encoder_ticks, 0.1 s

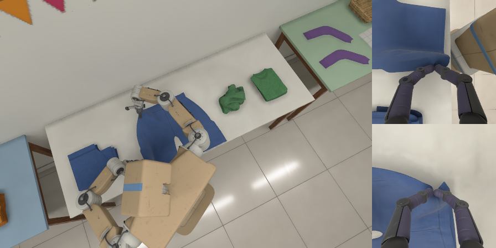R joints 78 25 -96 45 -64 5 152, 528 -293 87, 13 15 -98, 77 -64 0, 0, tips 0 -10 145, 0 7 144. L joints 71 0 -91 96 -72 -12 152, 244 -41 112, -16 -31 -94, -88 48 -1, 0, tips 0 9 144, 0 -7 144. Torso joints 569. Base. Camera -96 -38 1512, 21 -25 -94, -81 -58 -2
2940,2329,961,2565,1317,2103,3773,0,0,-10,145,0,7,144,2855,2050,1009,3141,1234,1917,3781,0,0,9,144,0,-7,144,569,0,0,2048

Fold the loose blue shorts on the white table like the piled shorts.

2957,2349,962,2590,1292,2106,3762,0,0,-1,141,0,-4,139,2870,2022,1024,3141,1224,1932,3813,0,0,-10,133,0,20,127,568,0,0,2048
